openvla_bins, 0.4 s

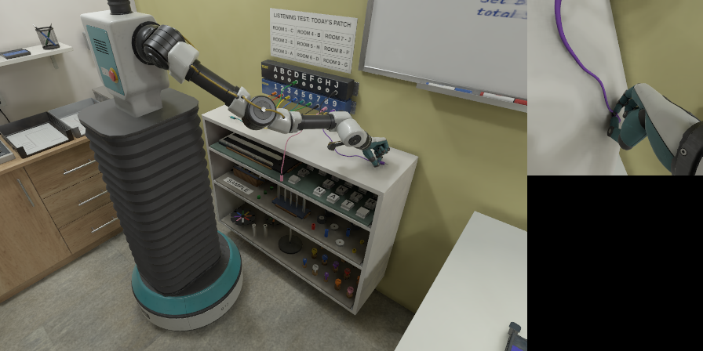R 438 -44 1220, 56 78 27, 47 -57 67, 1, tips 17 34 106, 18 57 108, 7 43 66, -10 40 58, -21 40 53. Base. Camera 1549, -3 -81 -58

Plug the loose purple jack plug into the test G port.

111 74 127 122 88 112 1 128 127 129 128 129 130 128 129 126 128 129 126 127 129 126 128 128 128
